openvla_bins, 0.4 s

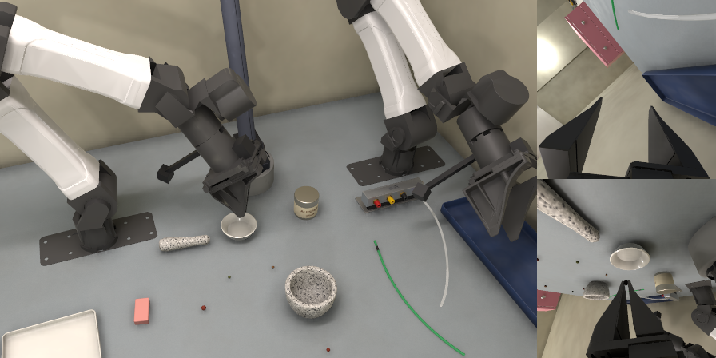R -50 54 907, 56 74 38, 20 -57 80, 7. L 358 80 810, 25 85 -46, 70 17 70, 75. Camera 711, 1 -74 -67

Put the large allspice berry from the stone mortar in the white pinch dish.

124 138 143 128 127 128 21 128 128 128 128 128 128 255
